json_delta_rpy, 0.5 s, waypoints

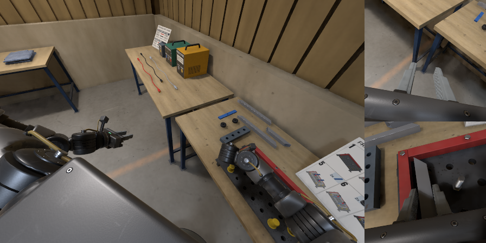R 600 -58 80, 58 -40 -71, -56 -83 0, 29. L 365 500 183, 79 0 -62, 0 -100 0, 34. Base. Camera 121 40 728, 61 35 -72, 50 -87 0

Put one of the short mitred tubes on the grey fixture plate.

{"right": {"position": {"x": 0.2, "y": -0.6, "z": 9.0}, "rotation": {"roll": 0.0, "pitch": 0.1, "yaw": 0.0}, "grip": 0.19}, "left": {"position": {"x": -0.1, "y": 0.1, "z": 0.1}}}
